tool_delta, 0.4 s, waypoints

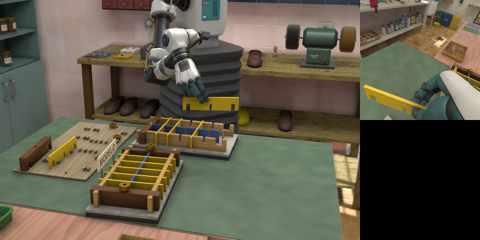R 76 425 1397, 42 91 1, -1 2 -100, 0, tips 16 40 124, 24 55 126, 7 55 125, -10 38 59, -21 40 55. Base. Camera 640, 0 34 94, 100 0 0

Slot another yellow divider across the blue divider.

R510466500523499452499t503524489i497487495m498488494r500500500l501500500 B500500500
